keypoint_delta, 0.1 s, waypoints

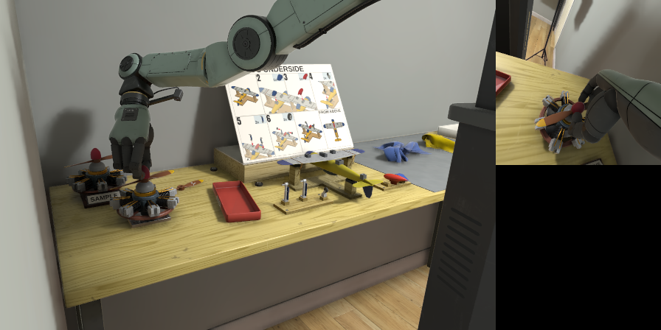R -235 295 799, 4 100 -4, 1 -4 -100, 14, tips 22 33 129, 24 79 130, 8 52 89, -13 49 80. Camera 1196, 1 31 95, 100 -2 0

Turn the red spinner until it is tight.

R505500497490500499489502515t500505500i500494500m500500500r500500500
